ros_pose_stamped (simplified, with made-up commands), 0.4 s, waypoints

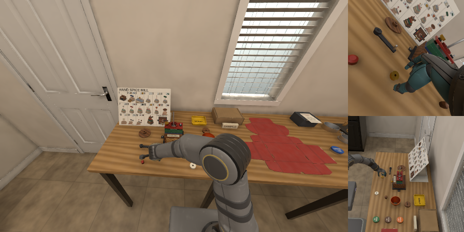R 419 273 39, 0 0 -100, 100 0 0, 34, tips 13 7 105, 13 71 105, 6 36 63. Base. Camera 25 165 662, 78 5 -63, 6 -100 0
pose: {position: {x: 0.4195, y: 0.2727, z: 0.0394}, orientation: {x: -0.706, y: -0.708, z: 0.002, w: 0.001}}
gripper: {position: 0.0335}
thumb: {thumb_x: 0.0128, thumb_y: 0.0075, thumb_z: 0.1046}
index: {index_x: 0.0128, index_y: 0.0707, index_z: 0.1051}
middle: {middle_x: 0.0056, middle_y: 0.0365, middle_z: 0.0625}
base: {forward: 0.0000, left: 0.0000, turn_left: 0.000}

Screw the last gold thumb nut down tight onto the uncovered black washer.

pose: {position: {x: 0.4202, y: 0.2821, z: 0.0206}, orientation: {x: -0.706, y: -0.708, z: -0.001, w: -0.002}}
gripper: {position: 0.0223}
thumb: {thumb_x: 0.0129, thumb_y: 0.0152, thumb_z: 0.1046}
index: {index_x: 0.0128, index_y: 0.0616, index_z: 0.1051}
middle: {middle_x: 0.0057, middle_y: 0.0365, middle_z: 0.0618}
base: {forward: 0.0001, left: 0.0001, turn_left: 0.000}
